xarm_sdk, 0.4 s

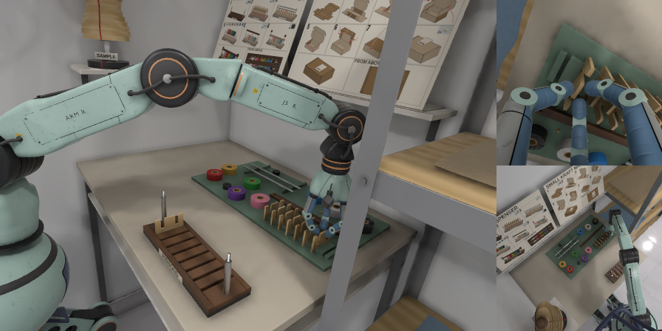R 524 -382 62, 0 0 -100, -3 100 0, 16, tips 0 -16 146, 14 8 146, -14 8 147. Base. Camera -11 -727 450, 60 71 -37, 78 -62 8
arm.set_servo_cartesian([524.3, -382.0, 62.2, -179.8, 0.2, -178.0])
arm.set_gripper_position(95)
arm.move_thumb(0.0, -15.8, 146.1)
arm.move_index(13.8, 8.3, 146.5)
arm.move_middle(-13.5, 8.1, 146.8)
base.move(0.0, 0.0, 0.0)

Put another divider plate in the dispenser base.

arm.set_servo_cartesian([524.9, -381.5, 52.5, -179.8, 0.2, -178.0])
arm.set_gripper_position(27)
arm.move_thumb(0.0, -10.3, 146.7)
arm.move_index(8.0, 4.3, 146.7)
arm.move_middle(-7.2, 4.3, 147.0)
base.move(0.0, -0.1, 0.0)
